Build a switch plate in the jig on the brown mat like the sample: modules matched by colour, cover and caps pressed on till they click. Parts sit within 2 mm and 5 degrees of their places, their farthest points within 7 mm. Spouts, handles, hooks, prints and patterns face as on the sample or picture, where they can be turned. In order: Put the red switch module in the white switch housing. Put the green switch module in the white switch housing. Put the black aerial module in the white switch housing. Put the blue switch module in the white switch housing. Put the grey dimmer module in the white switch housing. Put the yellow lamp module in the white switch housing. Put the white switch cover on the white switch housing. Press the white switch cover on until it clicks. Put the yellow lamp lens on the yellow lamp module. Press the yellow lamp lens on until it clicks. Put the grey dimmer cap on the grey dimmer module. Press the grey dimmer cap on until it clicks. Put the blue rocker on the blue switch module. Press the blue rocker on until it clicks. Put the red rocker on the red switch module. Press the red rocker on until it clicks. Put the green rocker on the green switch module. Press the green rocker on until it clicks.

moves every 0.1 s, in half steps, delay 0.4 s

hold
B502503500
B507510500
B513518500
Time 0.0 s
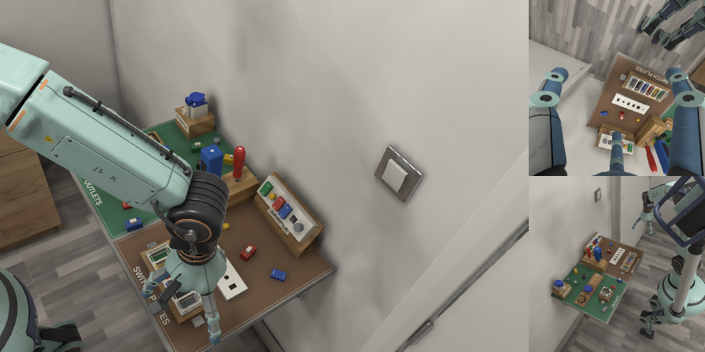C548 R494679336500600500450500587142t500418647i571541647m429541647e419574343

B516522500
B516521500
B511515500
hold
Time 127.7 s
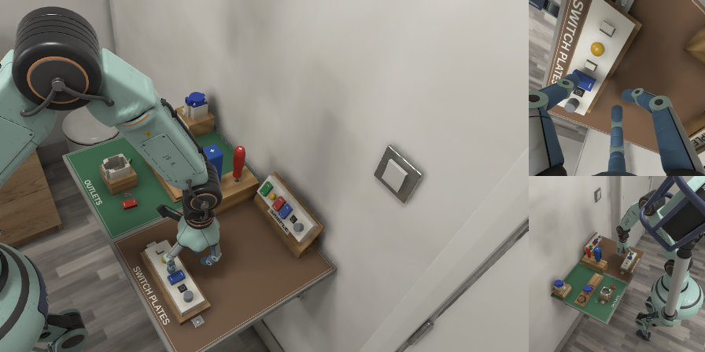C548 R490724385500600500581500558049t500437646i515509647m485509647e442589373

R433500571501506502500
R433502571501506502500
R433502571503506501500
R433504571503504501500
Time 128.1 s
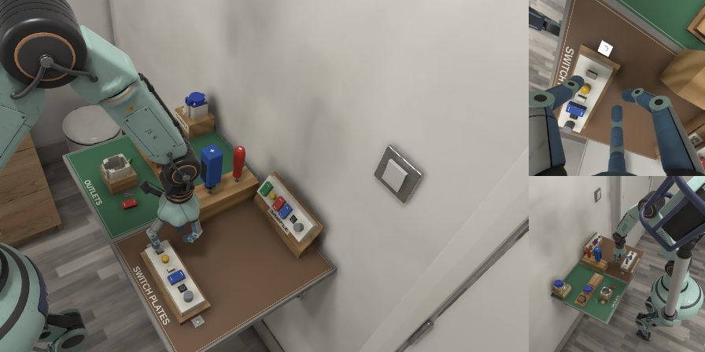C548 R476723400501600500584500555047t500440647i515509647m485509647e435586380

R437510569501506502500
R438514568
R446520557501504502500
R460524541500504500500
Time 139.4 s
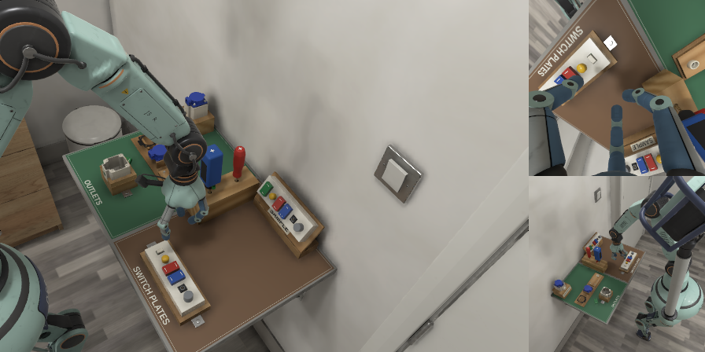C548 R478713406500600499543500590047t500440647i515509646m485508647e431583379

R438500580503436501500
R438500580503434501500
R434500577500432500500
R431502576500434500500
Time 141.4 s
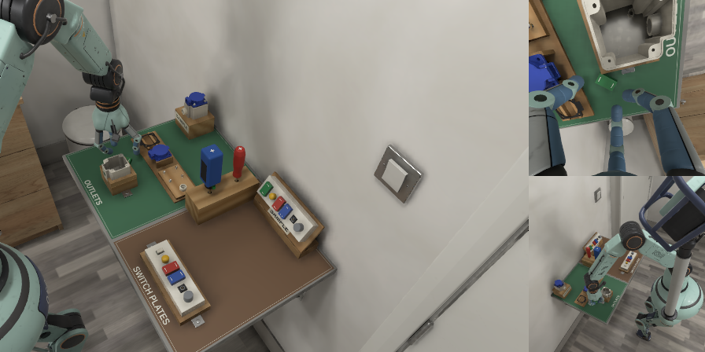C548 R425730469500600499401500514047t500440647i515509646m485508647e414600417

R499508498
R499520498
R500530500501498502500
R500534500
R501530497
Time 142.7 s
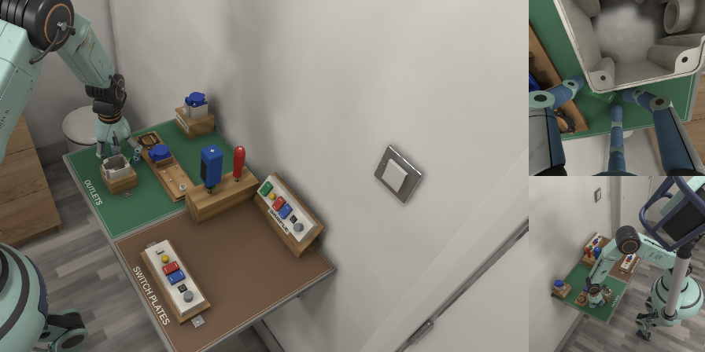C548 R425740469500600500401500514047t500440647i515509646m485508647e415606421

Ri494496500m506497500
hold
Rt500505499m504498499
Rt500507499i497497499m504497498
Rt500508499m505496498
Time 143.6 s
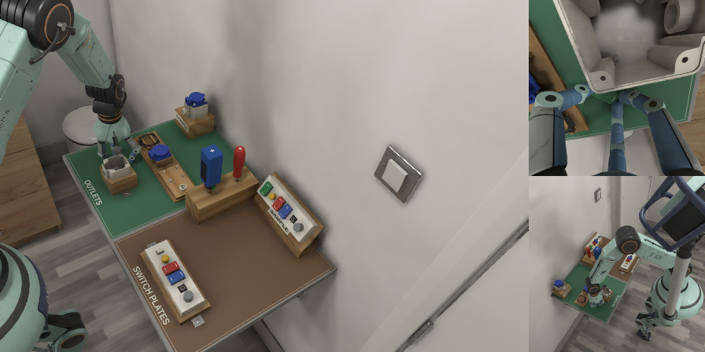C548 R425740469500600500401500514027t500458647i509506647m491506647e415606421

hold
R500486500
R500466500
R502436499
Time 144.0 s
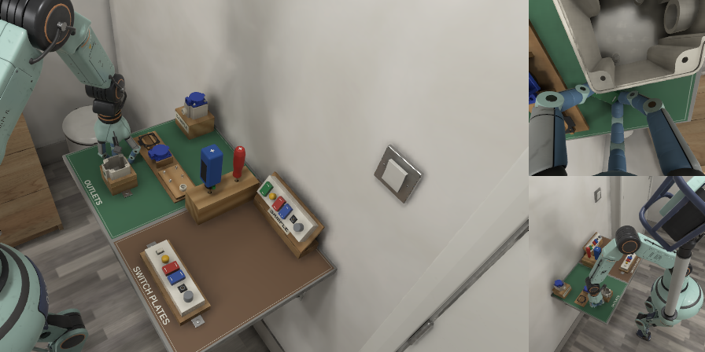C548 R425740469500600500401500514025t500458647i508506647m492506647e415606421

R504412498500502500500
R505400497500506500500
R509406495500508500500
R516424492500512500500
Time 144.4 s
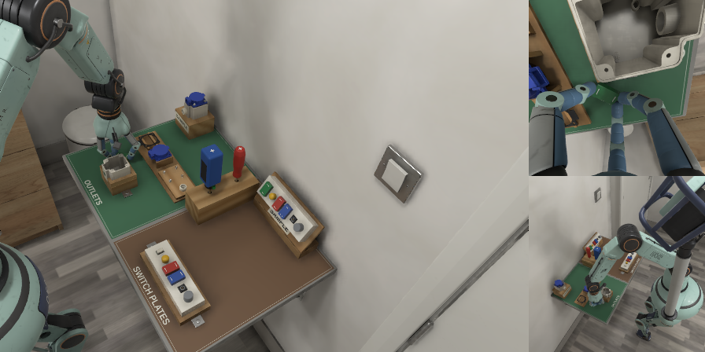C548 R425732469500600500401500513025t500458647i508506647m492506646e414601418

R525450487498518501500
R539474480498528501500
R553492472500540500500
R570500461499552498500
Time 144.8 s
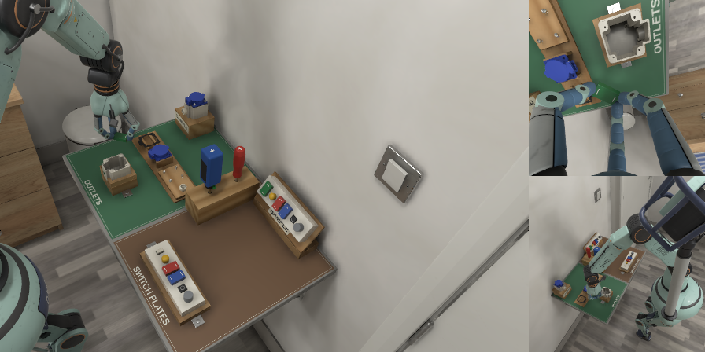C548 R427714468500600501402500518025t500458647i508506647m492506646e412592409

R580502454499560498500
R576502452500562500500
R567500447500562500500
R553500437500562500500
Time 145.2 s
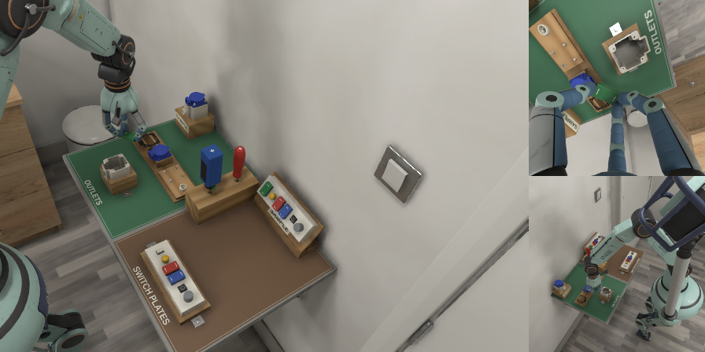C548 R436709463500600501409499542025t500458647i508506647m492506646e415588403

R540500425499564498500
R533500415497566499500
R529498413498568501500
R529498413500568500500
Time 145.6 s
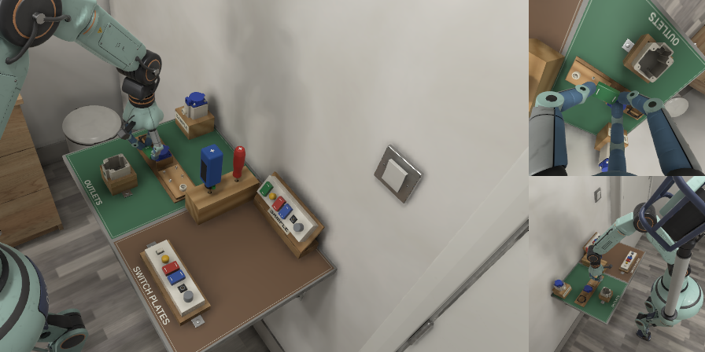C548 R453709449500600501444499583025t500458647i508506647m492506646e422586395

R530500415499566498500
R530500415497566499500
R530500415498566501500
R529500413498568501500
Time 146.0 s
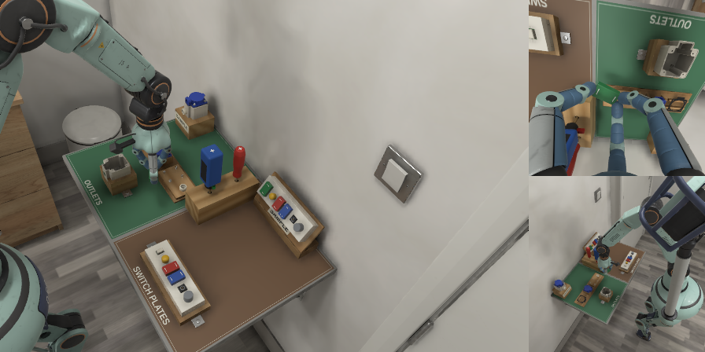C548 R459709433500600501485499599025t500458647i508506647m492506646e423583388

R529500417500566500500
R527504421499562498500
R524512429497554499500
R520532442498546501500
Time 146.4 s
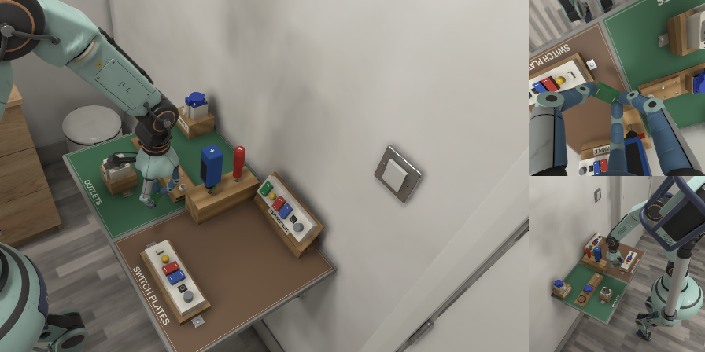C548 R466709412500600501541500591025t500458647i508506647m492506646e424579377

R514552457498534501500
R509566473499520498500
R504568487499510498500
R502552495
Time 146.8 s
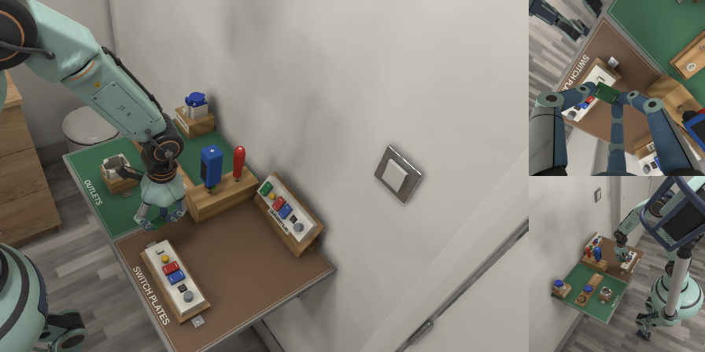C548 R471713396499600501575500566025t500458647i508506647m492506646e427579373

R499532498
R500514500500500500500
hold
R500500500
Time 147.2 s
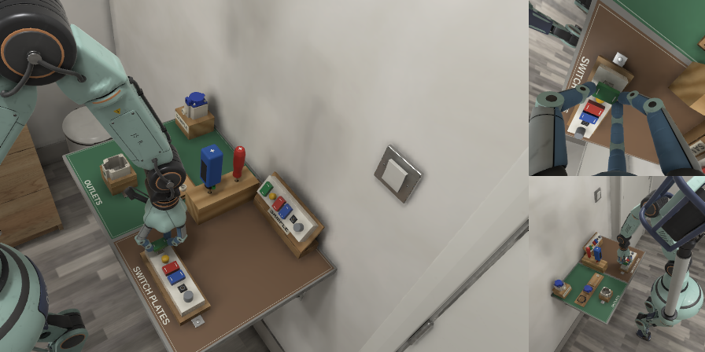C548 R473726392500600500581500558025t500458647i508506647m492506646e437586376

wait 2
R500502500499502498500
R500502500497502499500
R498502501497500499500
R499504503
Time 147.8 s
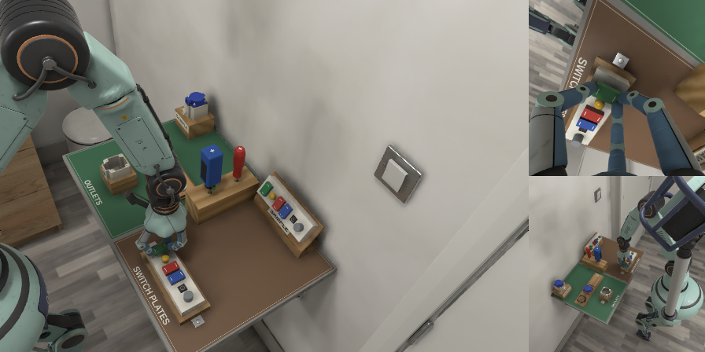C548 R473728392500600500581500558025t500458647i508506647m492506646e439587377

R500506500
hold
R500502500
R500502500
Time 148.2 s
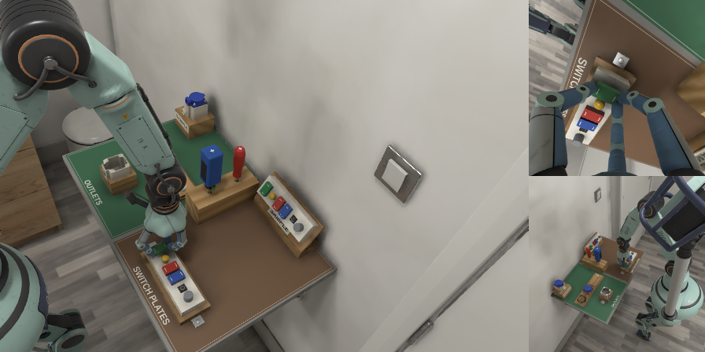C548 R473728392501600499582500557025t500458647i508506647m492506646e439588377

R500502500
hold
hold
Rt500478499i508505499m492504499
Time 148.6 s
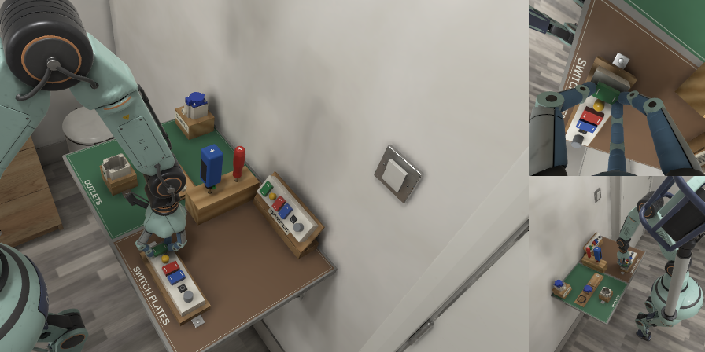C548 R473729392501600499582500557025t500458647i508506647m492506646e439588378

Rt500472498
Rt500473497m492505499
Rt500486498i506503501m494504501
Rt500502501i501500501m499501501
Rt500508502m501499501
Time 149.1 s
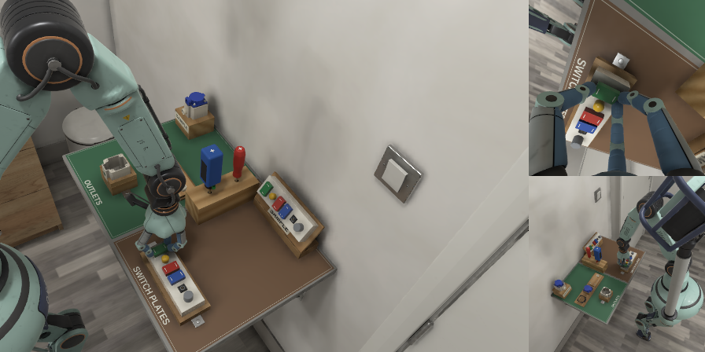C548 R473729392501600499582500557033t500450647i510506646m490506645e439588378

Rt500509502
Ri499499500
Rt500503500
hold
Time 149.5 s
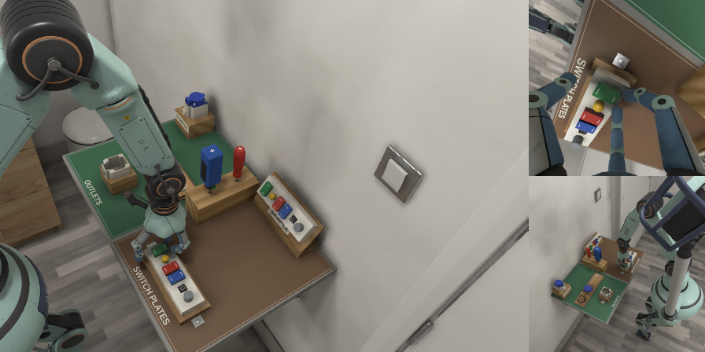C548 R473729392501600499582500557055t500432645i517510646m483510646e439588378

hold
R500496500
R501490502
R506484503503500501500
R511482508
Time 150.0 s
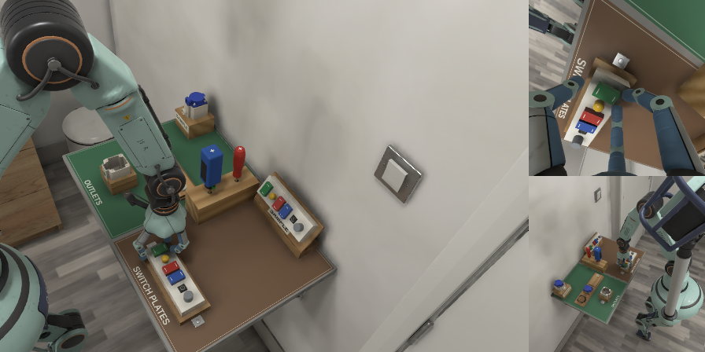C548 R473729392501600499582500557047t500440646i515509646m485509646e439588378

R523488515
R534496523
R533502525
R527508522
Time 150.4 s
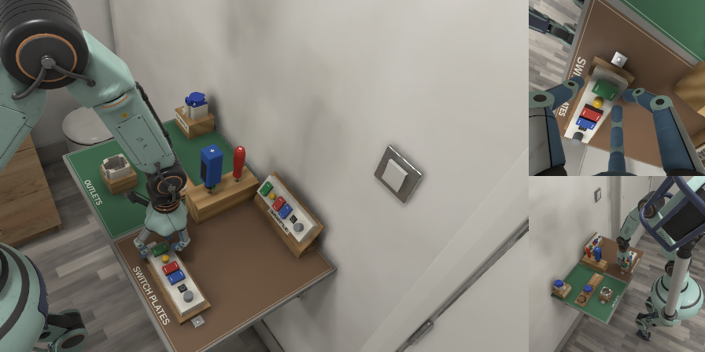C548 R474726393500600500582500557047t500440646i515509646m485509646e438587377

R514512511
R505516502
R502516499
R500516500
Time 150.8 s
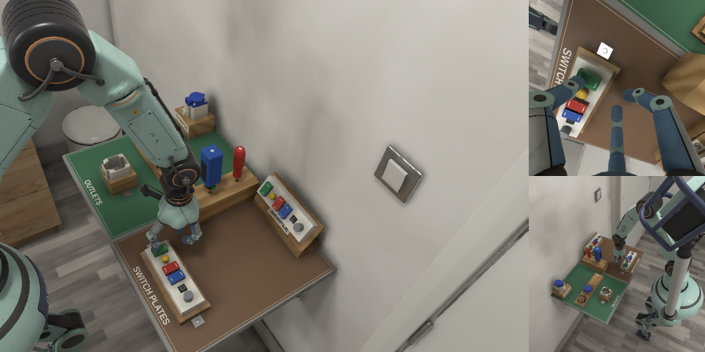C548 R480726397500600500582500557047t500440646i515509646m485509646e440589378

R500520500t500502501
R499522498t500501502
Rt500503503
R497520499t500505504
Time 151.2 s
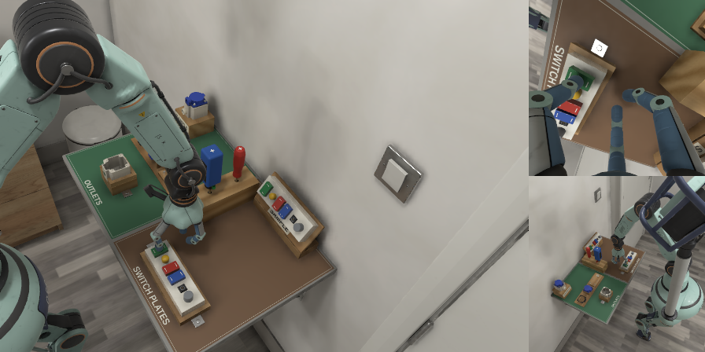C548 R481728398499600499582501557048t500439646i515509646m485509646e442591380

Rt500505504
Rt500503503
Rt500501502
Rt500499500
